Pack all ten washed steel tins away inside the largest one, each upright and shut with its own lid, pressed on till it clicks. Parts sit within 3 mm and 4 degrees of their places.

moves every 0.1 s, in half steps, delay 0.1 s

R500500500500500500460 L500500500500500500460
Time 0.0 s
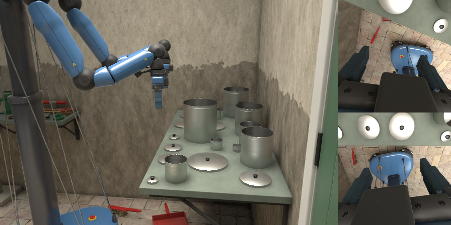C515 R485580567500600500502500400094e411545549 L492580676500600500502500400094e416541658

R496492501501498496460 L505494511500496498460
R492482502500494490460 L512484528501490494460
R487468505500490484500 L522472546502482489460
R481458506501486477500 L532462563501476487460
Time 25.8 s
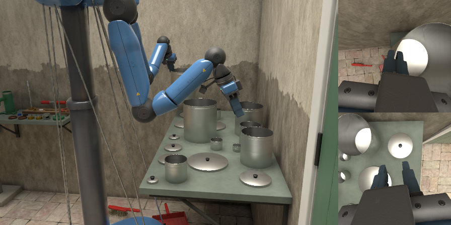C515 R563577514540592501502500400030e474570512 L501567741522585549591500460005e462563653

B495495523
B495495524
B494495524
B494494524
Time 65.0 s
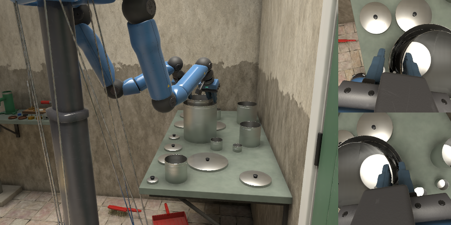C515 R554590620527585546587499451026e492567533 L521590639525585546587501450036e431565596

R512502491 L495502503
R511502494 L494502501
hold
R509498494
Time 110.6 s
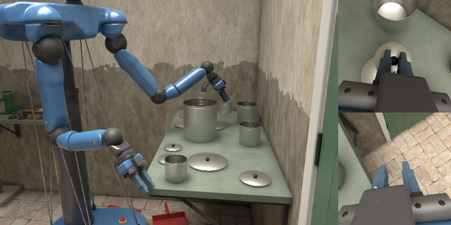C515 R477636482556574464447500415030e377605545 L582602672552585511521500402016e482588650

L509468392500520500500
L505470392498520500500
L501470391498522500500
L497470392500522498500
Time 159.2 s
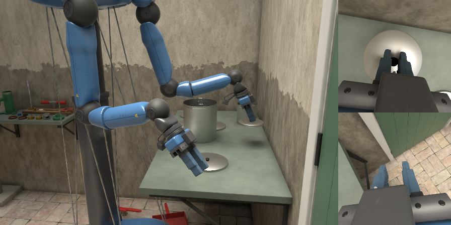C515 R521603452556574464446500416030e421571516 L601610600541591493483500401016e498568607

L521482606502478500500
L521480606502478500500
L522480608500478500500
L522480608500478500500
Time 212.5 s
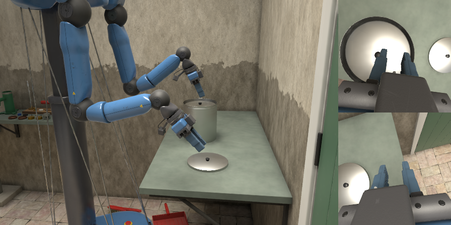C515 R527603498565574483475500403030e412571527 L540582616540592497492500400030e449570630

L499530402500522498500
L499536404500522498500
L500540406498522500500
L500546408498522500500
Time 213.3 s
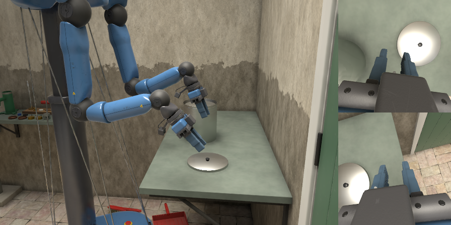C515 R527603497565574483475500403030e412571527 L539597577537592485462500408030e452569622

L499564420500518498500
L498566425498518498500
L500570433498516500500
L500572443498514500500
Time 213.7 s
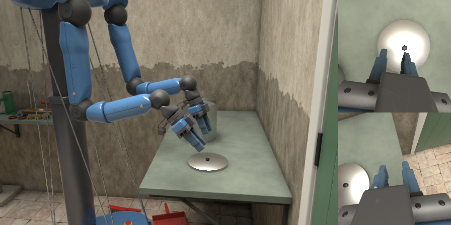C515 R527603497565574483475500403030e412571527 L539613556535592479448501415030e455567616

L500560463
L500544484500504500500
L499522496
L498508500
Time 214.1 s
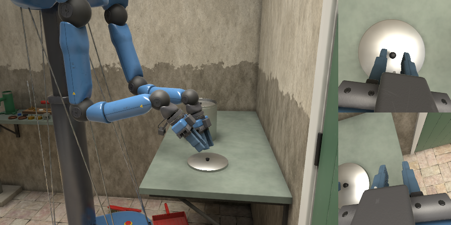C515 R527603497565574483475500403030e412571527 L539625548533592477442500418030e458565612

hold
L500500500
L500502500
L502514500
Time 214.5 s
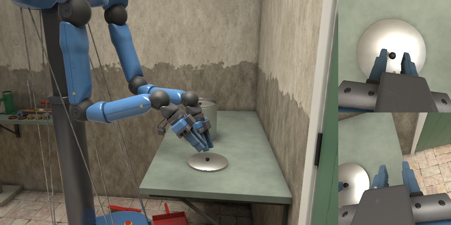C515 R527603497565574483475500403030e412571527 L539627547533592477442500419030e458565612

L502530500
L504540499
L502544500
L500538500
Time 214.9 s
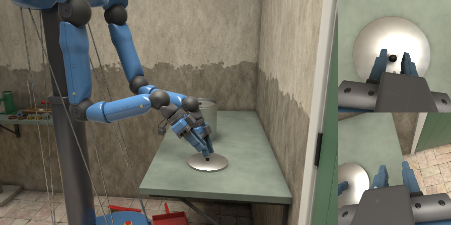C515 R527603497565574483475500403030e412571527 L539634547533592477442500419030e459565611

L500526500
L500512500
hold
hold
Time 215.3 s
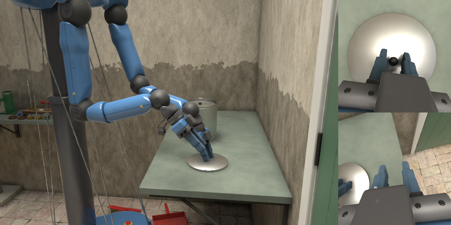C515 R527603497565574483475500403030e412571527 L540639547533592477442500419030e461564610

L498500502500500498470
hold
L500500500
hold
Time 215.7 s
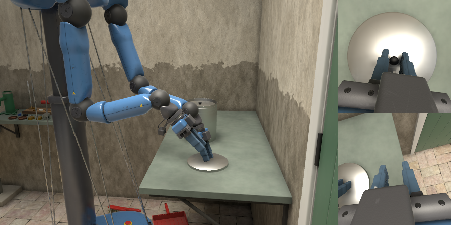C515 R527603497565574483475500403030e412571527 L539639548533591477442501419024e460565610

hold
hold
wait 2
L500476500
L500448502
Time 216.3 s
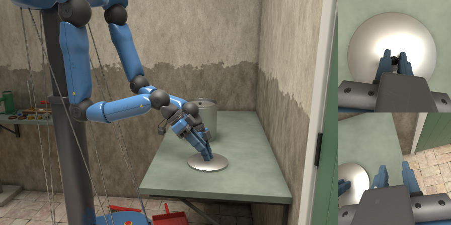C515 R527603497565574483475500403030e412571527 L539638548533591477442501419017e460564610

L500422508
L499404515500498502500
L499396525500496502500
L501396533500494500500
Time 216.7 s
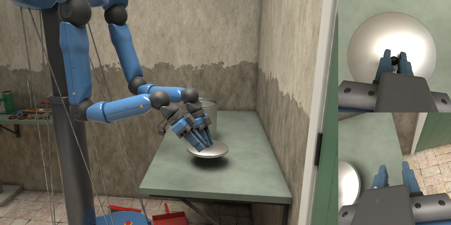C515 R527603497565574483475500403030e412571527 L539620550533591477443500418017e458566613

L501400541500494500500
L500404549500492500500
L499412562500490500500
L499418572500488500500
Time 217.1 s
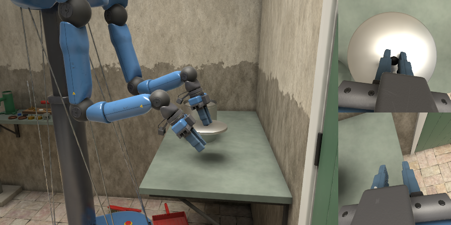C515 R527603497565574483475500403030e412571527 L539598560535591478447500415017e456567616

L500430584500488500500
L500442592502486502500
L499452598502484502500
L500462602500484500500
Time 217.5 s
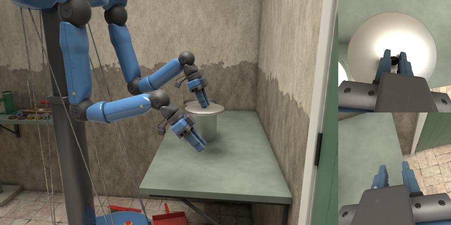C515 R527603497565574483475500403030e412571527 L539584578536591482455500410017e455568621

L501472608500484500500
L500480611502482500500
L500488611502482500500
L498496611500482500500
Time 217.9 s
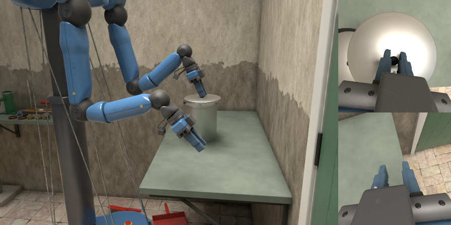C515 R527603497565574483475500403030e412571527 L539578602539591486467500406017e453569626

L499506609500484500500
L499516600502484502500
L499526570502488502500
L500532539502494500500
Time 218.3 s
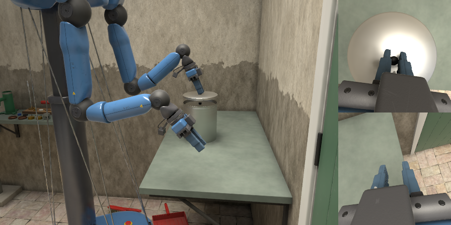C515 R527603498565574483475500403030e412571527 L539580624539591491478500402017e449570631

L500522516
hold
hold
hold
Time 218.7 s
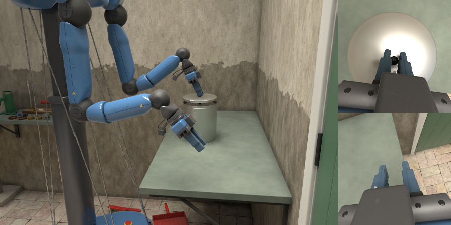C515 R527603497565574483475500403030e412571527 L539584627540591492479501402017e446570632

L502514500
L504526499498500502500
L502524500
L500516502
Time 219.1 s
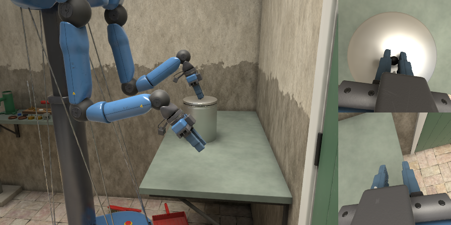C515 R527603497565574483475500403030e412571527 L540588627539592492479500402017e446571632

L500516500
L500516500
L498518500
L500522500
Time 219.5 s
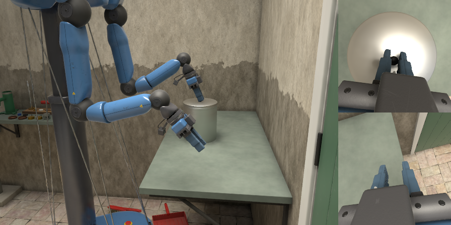C515 R526603497565574483475500403030e412571527 L540591627539592492479500402017e444571632

L500530500
L498538500
L500538502
hold
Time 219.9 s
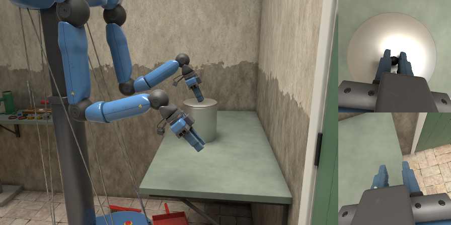C515 R526603497565574483475500403030e412571527 L540591627541591492479500402017e443571632

hold
hold
L500526500
L500516500
L500508500
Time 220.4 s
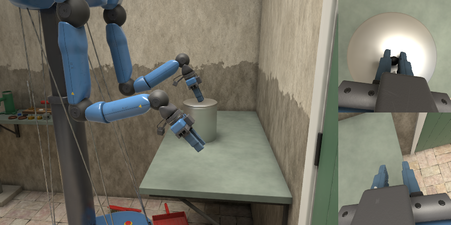C515 R526603497565574483475500403030e412571527 L540591627541591492479500402017e443571632

L500502500501500504510
L500500500
hold
hold
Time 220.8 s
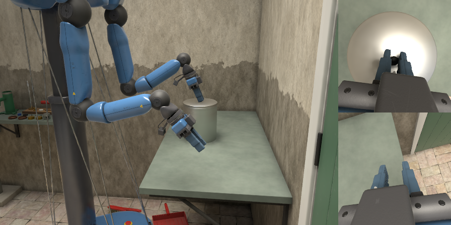C515 R527603497565574483475500403030e412571527 L539591627539592492479500402017e444571632

L500498500
L500482500
L498464500
L486452501
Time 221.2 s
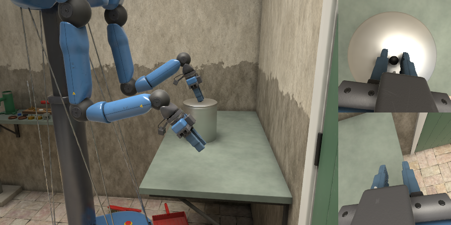C515 R527603497565574483475500403030e412571527 L539590627539592492479500402027e445571632

L470450503
L447458503
L427468504
L419474503
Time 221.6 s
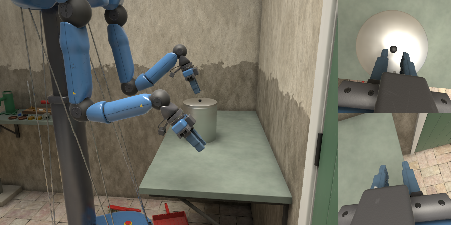C515 R527603497565574483475500403030e412571527 L535580627539592492479500402027e444571632

L423478503
L441484503
L462488502
L482494502
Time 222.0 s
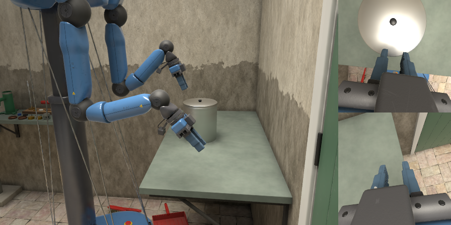C515 R526603497565574483475500403030e412571527 L517574628539592492479500402027e433571632

hold
L500502500
hold
hold
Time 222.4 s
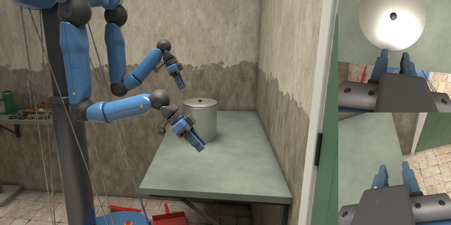C515 R527603497565574483475500403030e412571527 L515574628539592492479500402027e431571632

hold
hold
hold
hold
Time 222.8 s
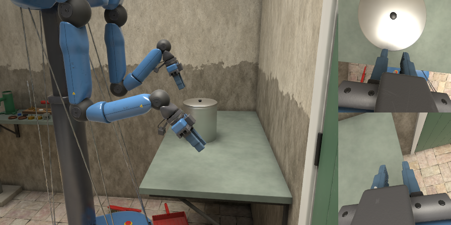C515 R527603497565574483475500403030e412571527 L515574628539592492479500402027e431571632

hold
hold
hold
hold
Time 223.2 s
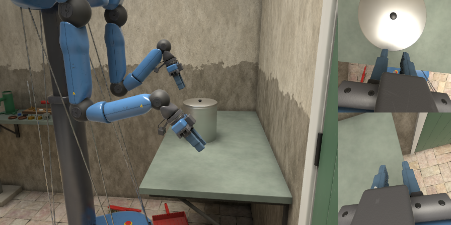C515 R527603497565574483475500403030e412571527 L515574628539592492479500402027e431571632

hold
hold
hold
hold
